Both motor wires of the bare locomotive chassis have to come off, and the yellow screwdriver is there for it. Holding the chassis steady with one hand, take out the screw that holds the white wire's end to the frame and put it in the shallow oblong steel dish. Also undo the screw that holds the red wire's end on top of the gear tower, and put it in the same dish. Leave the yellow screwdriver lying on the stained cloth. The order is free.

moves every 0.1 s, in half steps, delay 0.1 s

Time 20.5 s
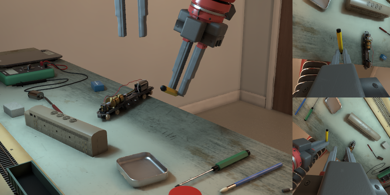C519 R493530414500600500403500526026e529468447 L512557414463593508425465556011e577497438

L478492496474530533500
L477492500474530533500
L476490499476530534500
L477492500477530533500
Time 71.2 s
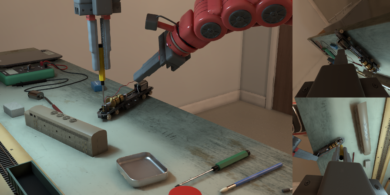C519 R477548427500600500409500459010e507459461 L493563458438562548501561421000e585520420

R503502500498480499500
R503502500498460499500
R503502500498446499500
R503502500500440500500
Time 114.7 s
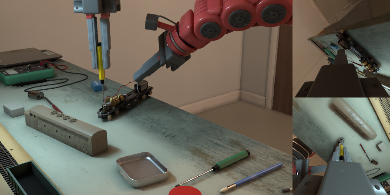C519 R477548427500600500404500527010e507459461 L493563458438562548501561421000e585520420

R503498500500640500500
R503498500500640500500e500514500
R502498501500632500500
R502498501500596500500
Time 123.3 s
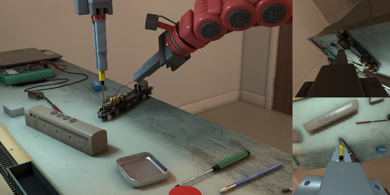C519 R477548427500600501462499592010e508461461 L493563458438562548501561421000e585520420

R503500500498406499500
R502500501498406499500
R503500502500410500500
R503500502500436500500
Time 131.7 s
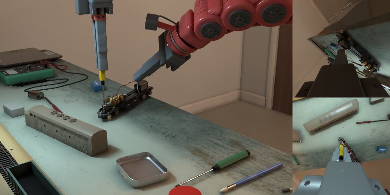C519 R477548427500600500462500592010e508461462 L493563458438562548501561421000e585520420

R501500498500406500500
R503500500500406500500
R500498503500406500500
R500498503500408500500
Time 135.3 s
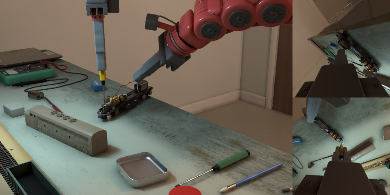C519 R477548427500600500509500400010e507459461 L493563458438562548501561421000e585520420

R502490501
hold
hold
hold
R500500500
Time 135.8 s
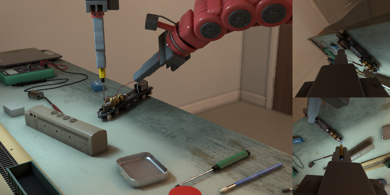C519 R477547427500600500508500400010e507458461 L493563458438562548501561421000e585520420

R500504500500506500500
R500504500500540500500
R502502501500580500500
R503498502499612502500
R503498500502626501500e502506501 Le498500499
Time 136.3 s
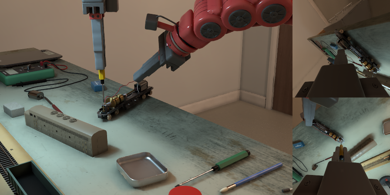C519 R477548427501600500490500400010e507459461 L493563458438562548501561421000e585520420

R503498500502632501500
R503498500500632500500
R503498502500632500500
R503498502500632500500
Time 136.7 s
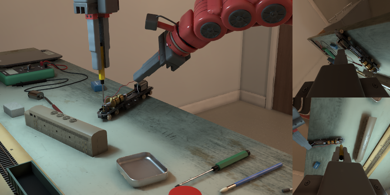C519 R477548427500600500427500431010e507459461 L493563458438562548501561421000e585520419

R504496501500634500500
R506498499500634500500
R503498500500634500500
R503498500500632500500
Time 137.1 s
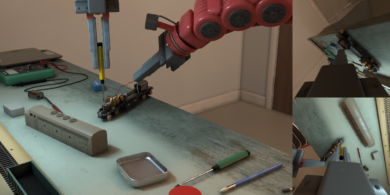C519 R477548427500600500400500499010e507459462 L493563458438562548501561421000e585520419

R503498500500632500500e500514500
R503498500500626500500
R503498500500592500500
R500498500
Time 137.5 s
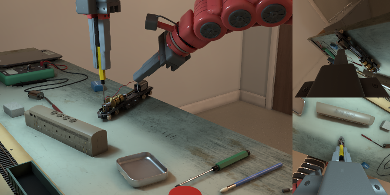C519 R477548427500600500426500567010e508460462 L493563458438562548501561421000e585520419

hold
R500498500500506500500
R501498498
hold
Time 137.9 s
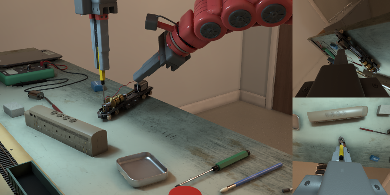C519 R477548427500600500442500582010e508461462 L493563458438562548501561421000e585520419

hold
hold
R502500501
hold
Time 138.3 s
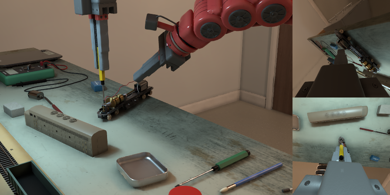C519 R477548427500600500442500582010e508461461 L493563458438562548501561421000e585520419

hold
R502502501
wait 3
R503498500
R503496500
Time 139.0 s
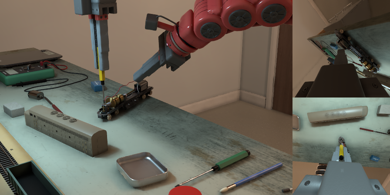C519 R477548427500600500442500582010e508461462 L493563458438562548501561421000e585520419

hold
R502496501
hold
hold
hold
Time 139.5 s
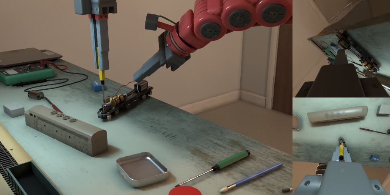C519 R477548427500600500442500582010e508461462 L493563458438562548501561421000e585520419

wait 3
R503498500
R503500500
hold
R502500501
R502500501
hold
hold
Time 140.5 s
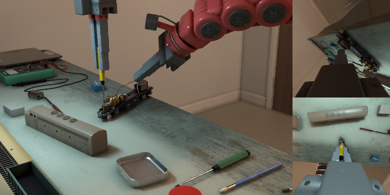C519 R477548427500600500442500582010e508461462 L493563458438562548501561421000e585520419

hold
hold
R502498501
R502496501
hold
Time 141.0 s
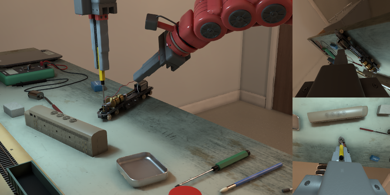C519 R477548427500600500442500582010e508461462 L493563458438562548501561421000e585520419

hold
hold
hold
R503498500
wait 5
R503500500
hold
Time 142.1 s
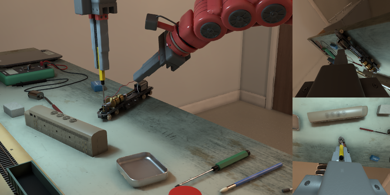C519 R477548427500600500442500582010e508461462 L493563458438562548501561421000e585520419

hold
R502502501
hold
hold
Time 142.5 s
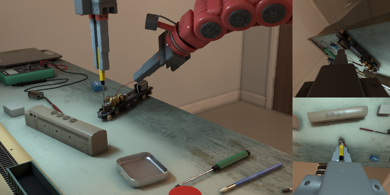C519 R477548427500600500442500582010e508461462 L493563458438562548501561421000e585520419

hold
hold
hold
R503500500500496500500
R503500500500472500500
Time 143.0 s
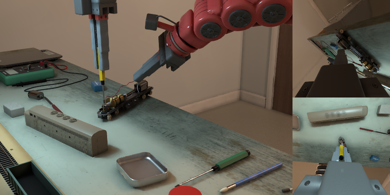C519 R477548427500600500442500582010e508461462 L493563458438562548501561421000e585520419

R502500501500446500500
R502500501500424500500
R500500500500414500500
R500500500500410500500
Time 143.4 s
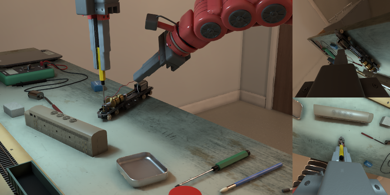C519 R477548427500600500421500562010e508461461 L493563458438562548501561421000e585520419

R502500501499410502500
R500500503499410502500
R502500504499414502500
R502500504500438500500
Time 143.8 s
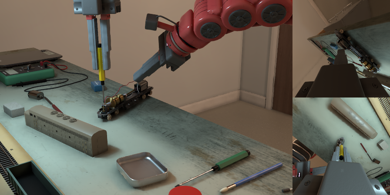C519 R477548427500600500401500516010e507460461 L493563458438562548501561421000e585520419

hold
hold
hold
hold
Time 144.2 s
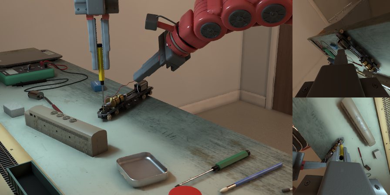C519 R477548427500600500400500495010e507459462 L493563458438562548501561421000e585520419

hold
R503500500501472498500
R503500500501444498500
R504500501500420500500
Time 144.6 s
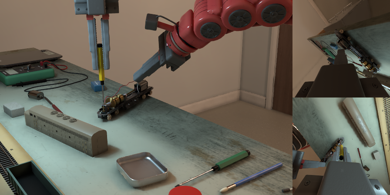C519 R477548427500600500401500488010e507459462 L493563458438562548501561421000e585520419

R504500501500412500500
R503500502500410500500
R502500501501410498500
R502500501501410498500
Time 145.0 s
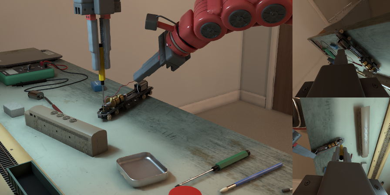C519 R477548427500600500418499443010e507459461 L493563458438562548501561421000e585520419

R502500501500414500500
R502500501500438500500
hold
hold
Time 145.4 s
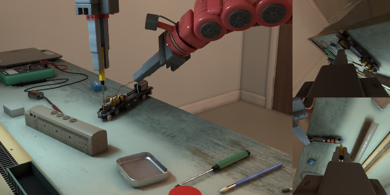C519 R477548427500600500449500414010e507459461 L493563458438562548501561421000e585520419

hold
hold
hold
R502500501500472500500
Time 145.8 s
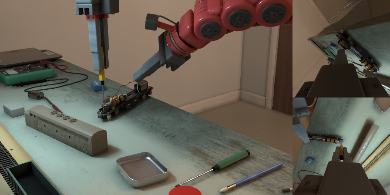C519 R477548427500600500452500412010e507459461 L493563458438562548501561421000e585520419

R502500501500444500500
R502500501500422500500
R503500500502414501500
R503500500502412501500
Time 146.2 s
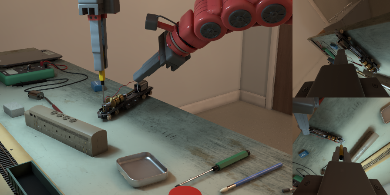C519 R477548427500600500479500402010e507459461 L493563458438562548501561421000e585520419

R502500501500410500500
R502500501500410500500
R502500501500414500500
R502500501500438500500
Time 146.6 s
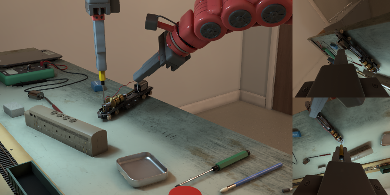C519 R477548427500600500529500404010e507459461 L493563458438562548501561421000e585520419

hold
R500500503500486500500
hold
hold
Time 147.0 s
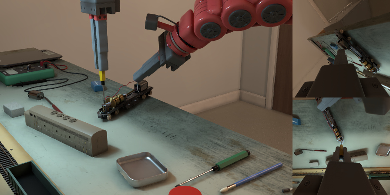C519 R477548427500600500548500412010e507459461 L493563458438562548501561421000e585520419

hold
R502494501
R502488501
hold
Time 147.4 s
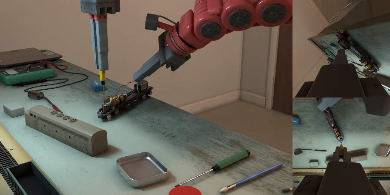C519 R477548427500600500549500413010e507459461 L493563458438562548501561421000e585520419

R502490501
hold
hold
hold
